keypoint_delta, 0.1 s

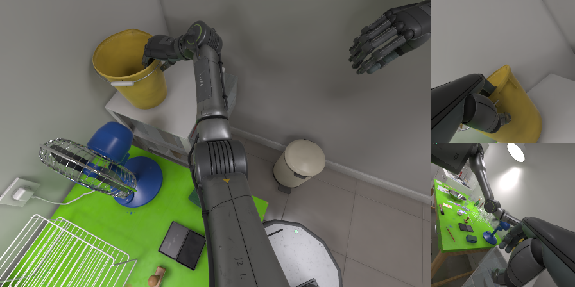R 378 391 392, -42 90 -14, -84 -44 -32, 44, tips 18 25 149, 25 86 149, 5 87 149, -15 87 144, -33 89 130. L -212 504 538, -38 92 10, 81 39 -43, 0, tips 20 -50 147, 25 -71 148, 5 -65 150, -15 -64 145, -31 -67 129. Camera 1542, -4 91 42, 100 4 0

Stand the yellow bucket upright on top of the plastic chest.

R500500501503502501495498498t500500500m500500500r500500500l500499500 L500501500504502498497499502t499501499i500500499m500499499r500498500l500499500
